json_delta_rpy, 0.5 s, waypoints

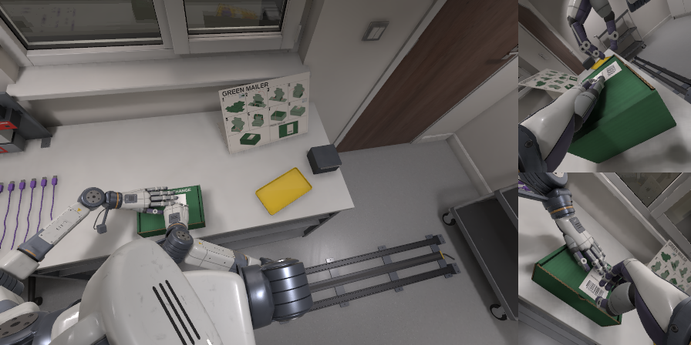R 359 22 869, 14 0 -99, 99 7 13, 20, tips 15 30 124, 21 64 125, 4 64 125, -12 65 122, -28 67 109. L 448 112 779, 1 -32 -95, 1 95 -32, 29, tips 55 -104 74, 27 -143 97, 4 -154 101, -18 -145 98, -40 -123 85. Base. Camera 81 -109 1793, 40 -20 -89, -22 -97 12

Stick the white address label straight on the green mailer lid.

{"right": {"position": {"x": 16.9, "y": -0.9, "z": -0.9}, "rotation": {"roll": -0.6, "pitch": 13.7, "yaw": 7.5}, "thumb": {"thumb_x": -0.1, "thumb_y": 0.2, "thumb_z": 0.0}, "index": {"index_x": 0.0, "index_y": 0.1, "index_z": 0.0}, "middle": {"middle_x": 0.0, "middle_y": 0.1, "middle_z": 0.0}, "ring": {"ring_x": 0.0, "ring_y": 0.2, "ring_z": 0.1}, "little": {"little_x": 0.0, "little_y": -0.6, "little_z": -0.1}}, "left": {"position": {"x": -0.9, "y": 3.9, "z": -8.9}, "rotation": {"roll": 2.6, "pitch": 0.7, "yaw": 0.1}, "grip": 0.14, "thumb": {"thumb_x": 0.0, "thumb_y": 0.1, "thumb_z": 0.1}, "index": {"index_x": 0.0, "index_y": 2.7, "index_z": 3.0}, "middle": {"middle_x": -1.0, "middle_y": 12.2, "middle_z": 12.2}, "ring": {"ring_x": 0.4, "ring_y": 3.8, "ring_z": 2.9}, "little": {"little_x": 0.1, "little_y": -0.3, "little_z": -0.1}}, "base": {"forward": 0.0, "left": 0.2, "turn_left": 0.0}}
